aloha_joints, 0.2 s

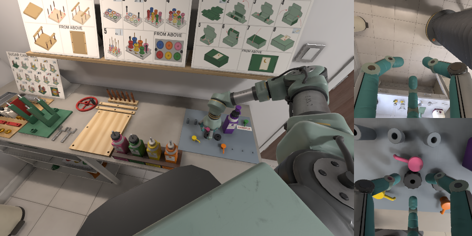R joints 84 63 -122 105 -122 64 2, 402 -383 49, 0 0 -100, -88 -48 0, 52, tips 0 -34 146, 29 17 146, -29 17 146. L joints 14 130 14 103 -93 133 -117, 269 424 584, 0 0 -100, 5 -100 0, 40, tips 0 28 146, 24 -14 146, -24 -14 146. Torso joints 463. Head -25 50. Camera 94 -33 694, 58 -28 -77, -43 -90 0
[0.241, 2.264, 0.248, 1.799, -1.623, 2.326, -2.036, 0.28, 0.000, 0.028, 0.146, 0.024, -0.014, 0.146, -0.024, -0.014, 0.146, 1.465, 1.095, -2.131, 1.836, -2.129, 1.116, 0.034, 0.37, 0.000, -0.034, 0.146, 0.029, 0.017, 0.146, -0.029, 0.017, 0.146, 0.463, -0.443, 0.873]

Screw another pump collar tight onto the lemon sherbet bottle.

[0.241, 2.264, 0.248, 1.799, -1.623, 2.326, -2.036, 0.28, 0.000, 0.028, 0.146, 0.024, -0.014, 0.146, -0.024, -0.014, 0.146, 1.464, 1.092, -2.130, 1.836, -2.130, 1.116, 0.038, 0.37, 0.000, -0.034, 0.146, 0.029, 0.017, 0.146, -0.029, 0.017, 0.146, 0.463, -0.442, 0.873]
